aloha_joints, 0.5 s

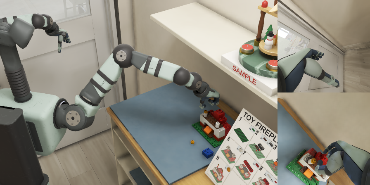R joints 146 26 -85 84 -49 -14 7, 323 -688 134, 1 -1 -100, 70 -72 1, 15, tips 14 20 90, 14 59 91, 5 37 62, -9 34 55. L joints 155 10 53 93 57 -26 -8, 516 59 234, 0 0 -100, -100 0 0, 81, tips 13 10 103, 18 -89 104, 3 -89 105, -11 -90 102. Torso joints 647. Base. Camera -806 -761 1063, 75 25 -61, 28 -96 -5
[2.706, 0.175, 0.921, 1.629, 0.988, -0.449, -0.142, 1.00, 0.013, 0.010, 0.103, 0.018, -0.089, 0.104, 0.003, -0.089, 0.105, -0.011, -0.090, 0.102, 2.556, 0.455, -1.477, 1.474, -0.864, -0.253, 0.126, 0.19, 0.014, 0.020, 0.090, 0.014, 0.059, 0.091, 0.005, 0.037, 0.062, -0.009, 0.034, 0.055, 0.647, 0.000, 0.000, 0.000]

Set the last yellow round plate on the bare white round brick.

[2.705, 0.172, 0.921, 1.627, 0.988, -0.449, -0.142, 1.00, 0.013, 0.010, 0.103, 0.018, -0.089, 0.104, 0.003, -0.089, 0.105, -0.011, -0.090, 0.102, 2.582, 0.444, -1.638, 1.806, -0.967, -0.084, -0.153, 0.19, 0.014, 0.020, 0.091, 0.014, 0.058, 0.091, 0.005, 0.037, 0.062, -0.009, 0.034, 0.055, 0.647, 0.000, 0.000, 0.000]
